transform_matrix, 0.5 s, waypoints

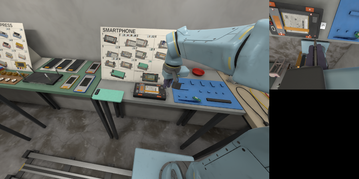R 383 96 99, 0 0 -100, 33 -95 1, 7. Base. Head 8 46. Camera 19 196 427, 69 10 -72, 14 -99 0
matrix: 0.945 0.326 0.005 0.383 0.326 -0.945 -0.005 0.096 0.003 0.006 -1.000 0.099; gripper: 0.007
base: 0.000 0.000 0.000
head: 0.141 0.802

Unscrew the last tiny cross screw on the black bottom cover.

matrix: 0.251 0.968 -0.005 0.381 0.968 -0.251 0.002 0.092 0.001 -0.005 -1.000 0.095; gripper: 0.000
base: 0.000 -0.001 0.000
